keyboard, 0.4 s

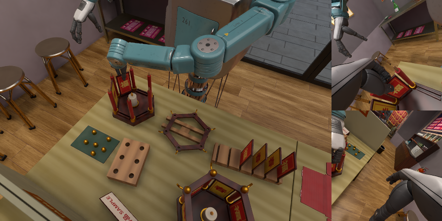R -333 465 770, 0 100 0, -66 0 -75, 96, tips 15 -12 123, 24 105 124, 6 106 125. L -176 559 607, 4 100 3, 54 0 -84, 5, tips 15 -36 126, 24 -57 126, 6 -56 126. Base. Camera 1500, 2 80 60, 100 -3 0

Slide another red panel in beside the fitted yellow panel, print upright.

L> d1 r27 z15 thumb 0 6 -1 index 0 -7 0 middle 0 -7 -1
